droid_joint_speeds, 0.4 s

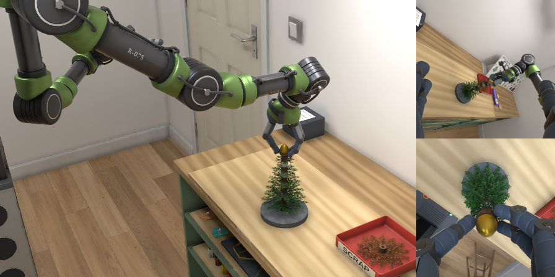R joints -6 43 42 30 -111 52, 651 -108 229, 1 0 -100, 75 -66 1, 22, tips 0 -21 145, 12 18 147, -12 19 147. L joints 49 -12 113 113 -102 67, 448 288 427, 81 -54 -22, -19 -61 77, 126, tips 0 75 145, 12 -74 147, -12 -74 147. Torso joints 826. Base. Camera -57 -1266 1005, 34 81 -48, 91 -41 -6

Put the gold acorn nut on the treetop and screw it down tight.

[0.02, -0.06, 0.11, 0.11, 0.06, 0.23, 0.96, 0.000, 0.007, -0.004, 0.000, -0.005, -0.003, 0.000, -0.005, -0.003, 0.00, 0.00, 0.00, 0.00, 0.00, 0.00, 0.00, 0.000, 0.000, 0.000, 0.000, 0.000, 0.000, 0.000, 0.000, 0.000, 0.000, 0.000, 0.000, 0.000]
